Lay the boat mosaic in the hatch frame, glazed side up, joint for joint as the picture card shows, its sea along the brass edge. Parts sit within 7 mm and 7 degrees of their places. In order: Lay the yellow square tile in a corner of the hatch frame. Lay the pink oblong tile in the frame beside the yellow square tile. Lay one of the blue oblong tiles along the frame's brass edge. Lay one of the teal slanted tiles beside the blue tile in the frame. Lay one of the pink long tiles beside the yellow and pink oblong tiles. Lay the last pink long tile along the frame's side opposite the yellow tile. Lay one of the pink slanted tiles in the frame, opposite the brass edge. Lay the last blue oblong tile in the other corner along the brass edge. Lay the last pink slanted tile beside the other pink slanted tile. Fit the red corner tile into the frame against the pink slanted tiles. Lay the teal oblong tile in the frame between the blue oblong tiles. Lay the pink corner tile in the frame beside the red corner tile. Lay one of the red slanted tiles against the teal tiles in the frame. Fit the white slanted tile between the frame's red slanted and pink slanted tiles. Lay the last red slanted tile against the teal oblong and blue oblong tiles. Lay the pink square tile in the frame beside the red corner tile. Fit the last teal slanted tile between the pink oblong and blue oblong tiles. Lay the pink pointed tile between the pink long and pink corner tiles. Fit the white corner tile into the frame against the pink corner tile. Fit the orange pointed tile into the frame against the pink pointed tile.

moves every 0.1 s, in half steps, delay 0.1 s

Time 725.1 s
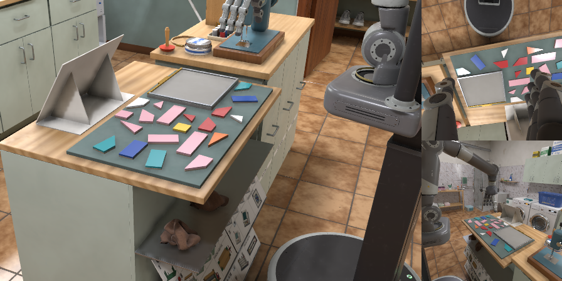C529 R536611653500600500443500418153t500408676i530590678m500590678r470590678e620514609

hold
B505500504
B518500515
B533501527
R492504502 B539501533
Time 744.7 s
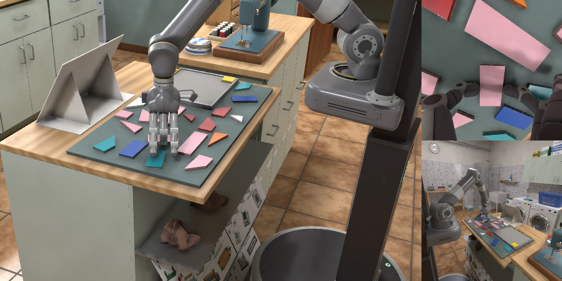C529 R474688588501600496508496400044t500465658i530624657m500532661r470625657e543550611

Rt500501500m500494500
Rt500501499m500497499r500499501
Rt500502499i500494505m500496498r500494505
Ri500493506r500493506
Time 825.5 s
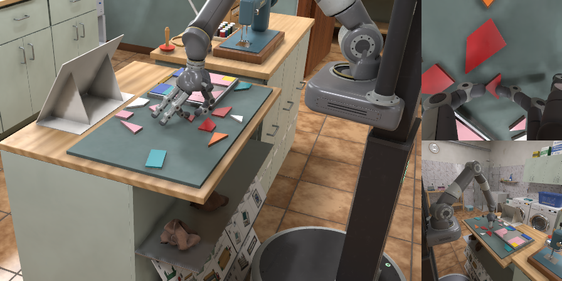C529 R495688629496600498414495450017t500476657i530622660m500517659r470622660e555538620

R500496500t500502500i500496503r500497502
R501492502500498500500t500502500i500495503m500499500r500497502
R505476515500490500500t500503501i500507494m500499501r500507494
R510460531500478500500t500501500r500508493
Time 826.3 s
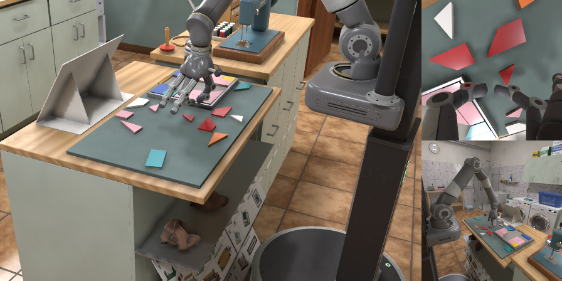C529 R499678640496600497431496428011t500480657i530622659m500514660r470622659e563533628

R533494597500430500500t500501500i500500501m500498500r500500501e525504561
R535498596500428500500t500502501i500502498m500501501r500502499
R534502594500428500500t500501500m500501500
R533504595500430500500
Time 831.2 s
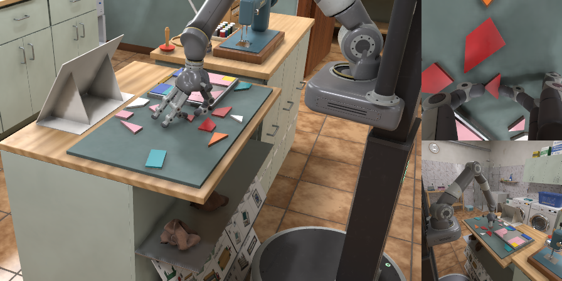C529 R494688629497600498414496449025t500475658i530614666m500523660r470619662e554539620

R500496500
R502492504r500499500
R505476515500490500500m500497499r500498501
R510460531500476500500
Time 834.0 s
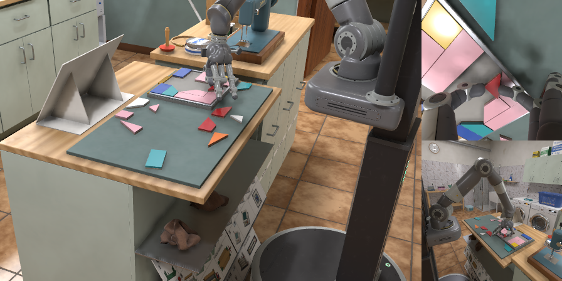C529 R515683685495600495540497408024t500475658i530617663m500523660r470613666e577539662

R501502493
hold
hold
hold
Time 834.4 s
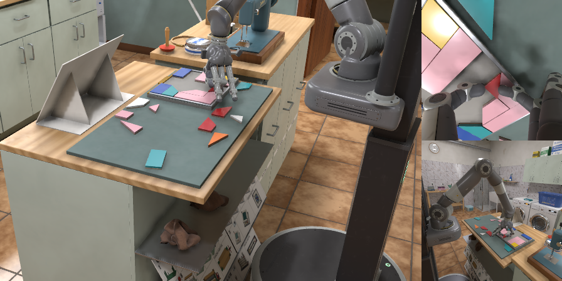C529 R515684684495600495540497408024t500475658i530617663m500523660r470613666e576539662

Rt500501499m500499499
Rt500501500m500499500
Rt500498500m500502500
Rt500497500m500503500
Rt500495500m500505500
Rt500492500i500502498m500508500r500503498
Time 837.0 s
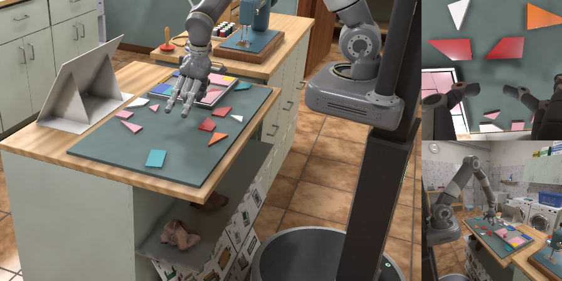C529 R496676628495600499451497413043t500466658i530624657m500532660r470623659e564532625

R467500398499546498500e479510433
R466500401500546500500
R466500401498548501500
R467500398498546501500
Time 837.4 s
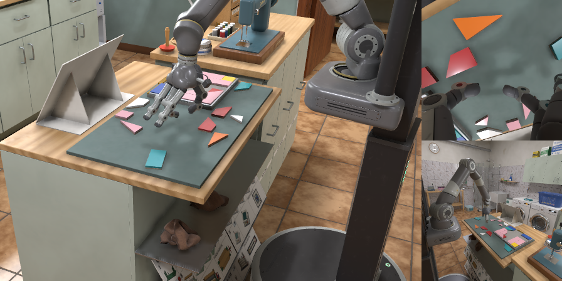C529 R488676606496600500423496436043t500466658i530624657m500532660r470623659e559534609

R467500398498546501500
R465500399498546501500
R466500401498546501500
R468506400498546501500
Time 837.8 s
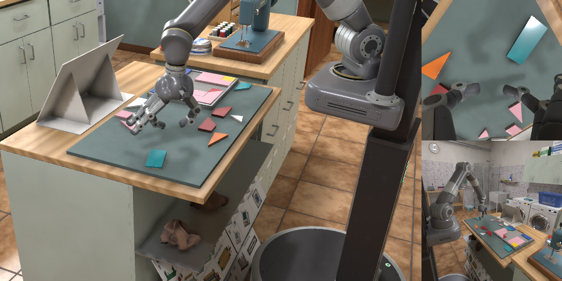C529 R480676583496600500405496468043t500466658i530624657m500532660r470623659e555539594

R467512405498544501500
R470518415498538501500
R477524433498530501500
R484528452498522501500
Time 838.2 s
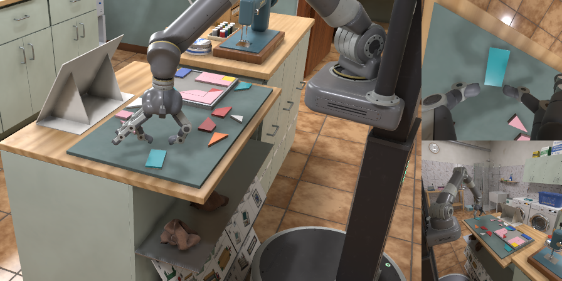C529 R473679563496600501400496500043t500466658i530624657m500532660r470623659e552547580

R489520472499514503500
R497508488
hold
hold
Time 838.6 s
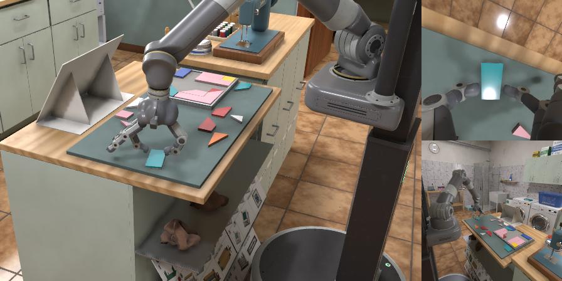C529 R472683558496600501400496509043t500466658i530624657m500532660r470623659e550552575

hold
R500514500
R499526503
R499526503
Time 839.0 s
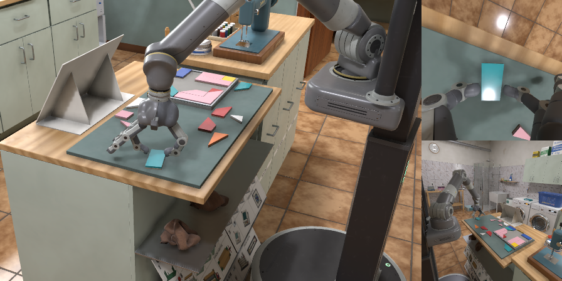C529 R472685558496600501400496508043t500466658i530624657m500532660r470623659e550553575

R500516500
hold
R501502502
hold
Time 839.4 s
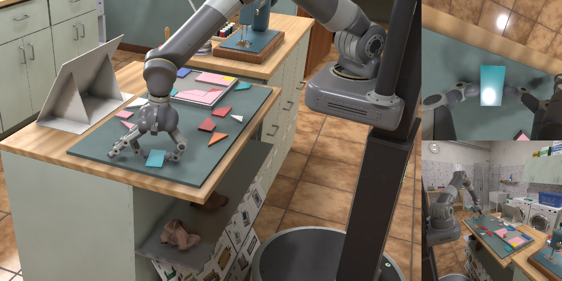C529 R472688558495600501400495508043t500466658i530624657m500532660r470623659e548555575

hold
Rt500506500m500496500r500502498
Rm500495500
Rt500506500m500495500
Rt500501499i500499501m500498499r500502498
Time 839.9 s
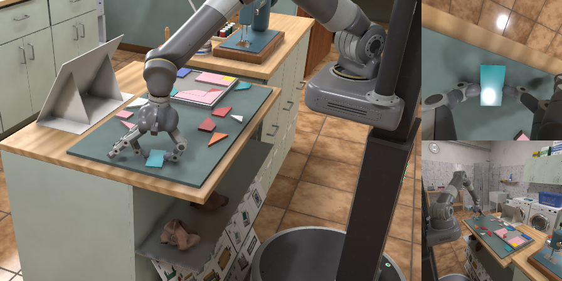C529 R472688558495600501400495508039t500468658i530624657m500531660r470622659e548555575

Rt500501498i500495505m500496498r500499501
Ri500493506r500497503
Rt500503499i500493506r500496503
Ri500494505r500496503
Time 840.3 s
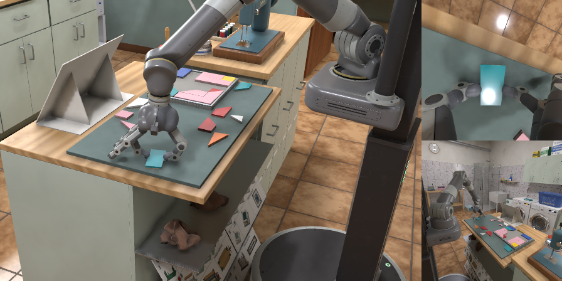C529 R472688558495600501400495508039t500468658i530621660m500530660r470620661e548555575

Ri500494505r500496503
R500500500i500496503r500494504
Ri500499501
R500498500
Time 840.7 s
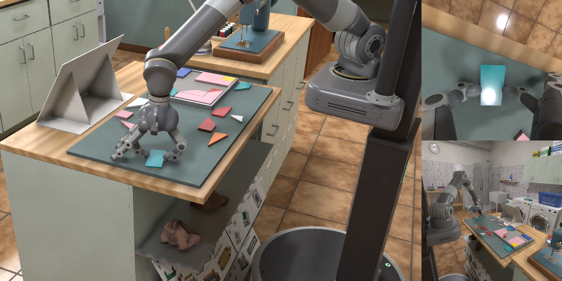C529 R472688558495600501400495508038t500468658i530614666m500530660r470615665e548555575

Rr500495503
R500496500
hold
R500494500
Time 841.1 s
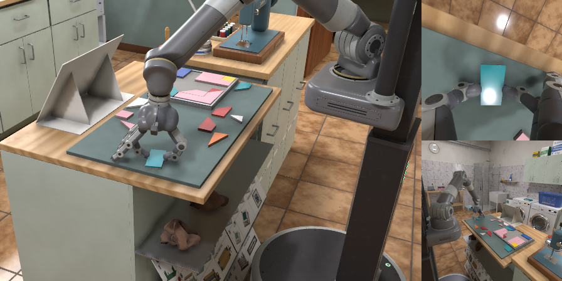C529 R472688558495600501400495508038t500468658i530614666m500530660r470609669e548554575

R500490504
R502474517e511484504
R501460535500502500500
R502456555500504500500
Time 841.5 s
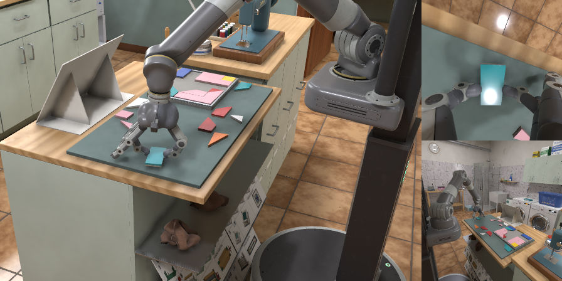C529 R472685560495600501400495508038t500469658i530614666m500530660r470608670e549553575

R502462577499504498500
R502472592499506498500
R503484603500506500500
R503494607500506500500
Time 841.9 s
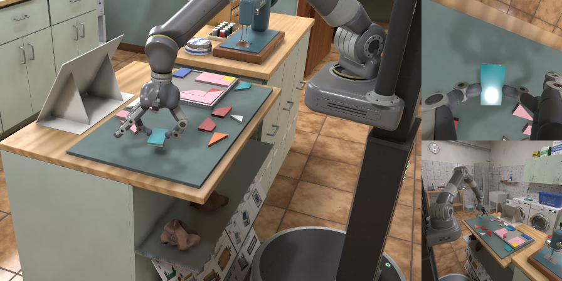C529 R472677575496600500401496512038t500469658i530614666m500530660r470608670e552546584

R501498608500506500500
R503500607502506499500
R505498607502508499500
R503498607500508500500
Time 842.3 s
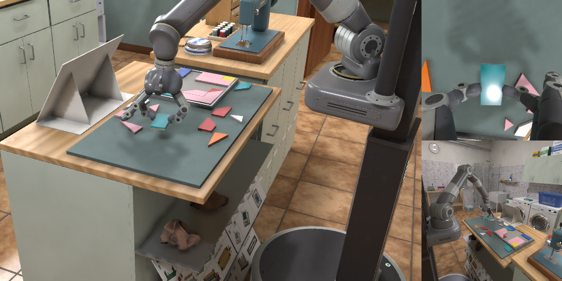C529 R472676599496600501401495516038t500469658i530614666m500530660r470608670e551543595

R501500608500506500500
R503500607500506500500
R505498607500506500500
R503498607500506500500
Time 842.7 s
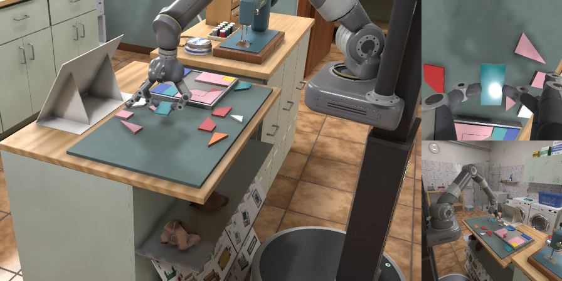C529 R473676623496600501402496521038t500469658i530614666m500530660r470608670e549543606

R503500607502506499500e491512542
R503500607502508499500e491514542
R502498606500508500500e493514550
R504498609501506502500e492516553
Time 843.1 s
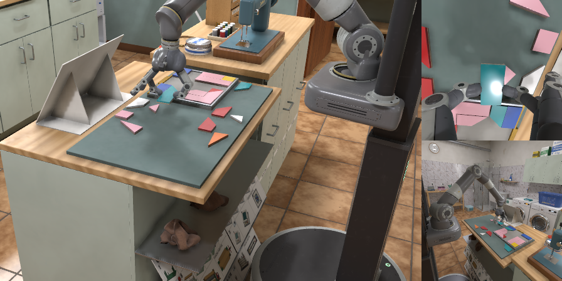C529 R474676647496600501404496526038t500469658i530614666m500530660r470608670e548545617

R502500610501506502500e492518553
R502500606500506500500e493522554
R502500606500506500500e493526554
R503502607501506502500e493530554
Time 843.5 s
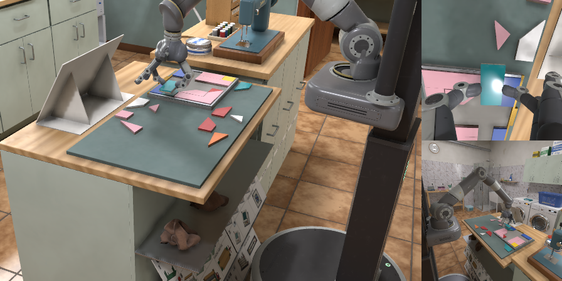C529 R474676671496600501405496531038t500469658i530614666m500530660r470608670e546549629

R503502607501506502500
R504506596501506502500
R503510581501506502500
R501512562
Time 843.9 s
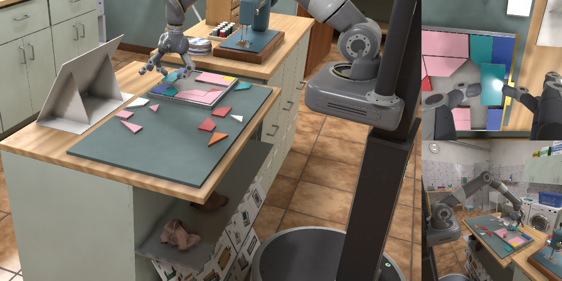C529 R475677694496600501406496535038t500469658i530614666m500530660r470608670e545556641

R500510542502502499500
R501506520
hold
R500500500501500502500
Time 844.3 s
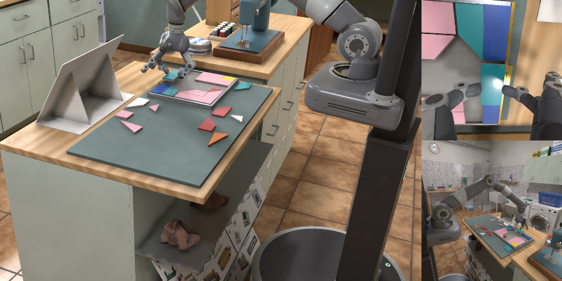C529 R475679704496600502407496537038t500469658i530614666m500530660r470608670e544562647

hold
hold
R501508497499500498500
R501516497
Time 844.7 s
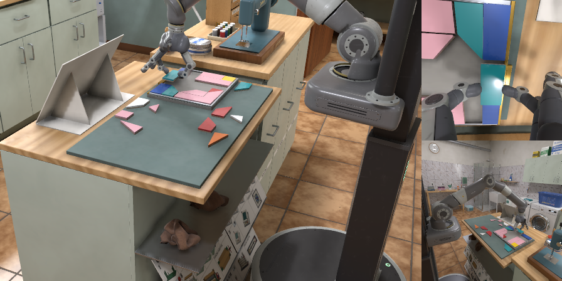C529 R475679704496600502407495537038t500469658i530614666m500530660r470608670e544562647

R500518500
R500514500
R502512499
R500512500
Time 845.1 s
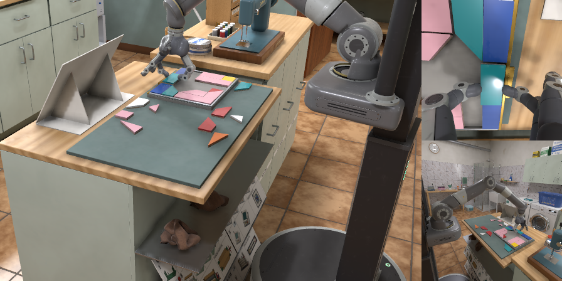C529 R475683704497600502407496537038t500469658i530614666m500530660r470608670e543564648

R496508502
R495502503
hold
hold
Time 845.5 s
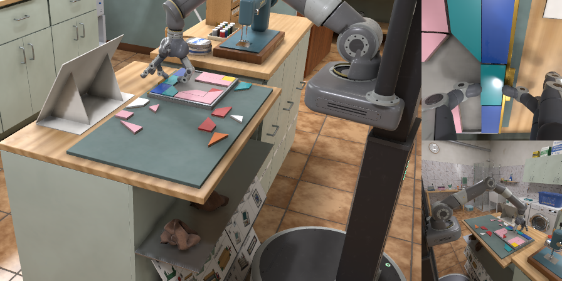C529 R474685704497600502407496537038t500469658i530614666m500530660r470608670e542565648

hold
Rt500501499m500498499
Rt500500499i500501500m500499500
Rt500498500m500502500
Rm500503500
Rt500497500m500502500r500501499
Ri500505496r500509494
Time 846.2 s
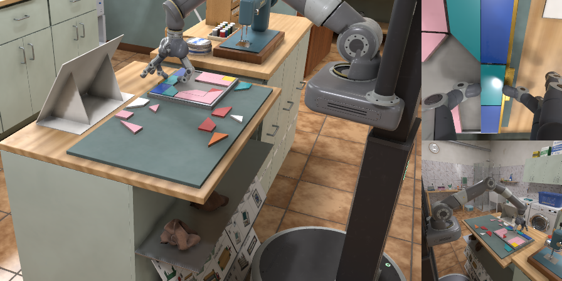C529 R474685704496600502407496537041t500468658i530614666m500531660r470608670e542565648

R500498500i500508494r500513491
R500492500i500508493r500512491
R498472492i500506495r500509493
R497444479500496500500i500504497
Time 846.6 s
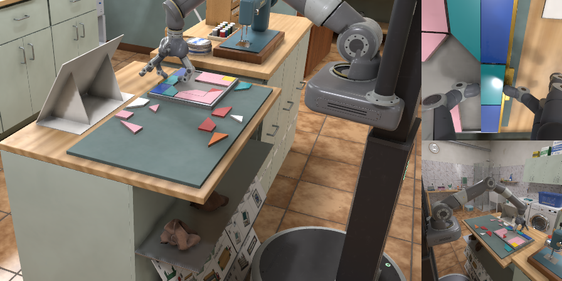C529 R474684704496600502407496537043t500466658i530621661m500532660r470619662e542565648

R493430461500492500500r500504497
R489432445500490500500
R486450429499488498500i500501499
R484468417499486498500
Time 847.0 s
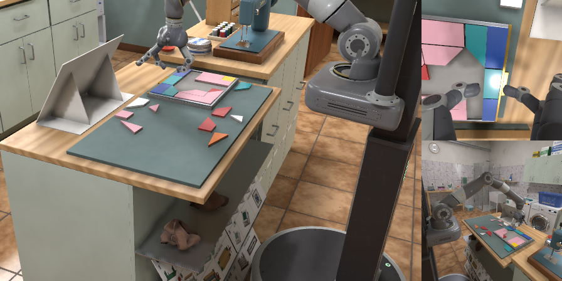C529 R473671696496600502406495532043t500466658i530623659m500532660r470625657e546556642

R483484410499486498500
R483494408500484500500
R483504410500484500500
R483514408500484500500
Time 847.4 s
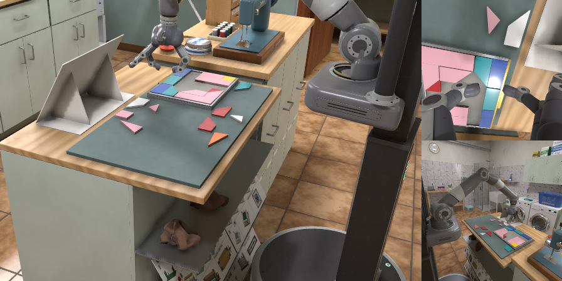C529 R469666677496600501402496521043t500466658i530623659m500532660r470625657e547549633

R483530415500486500500
R486546425500488500500e482514467
R488560439499490498500e476524474
R492566455500492500500e476528487
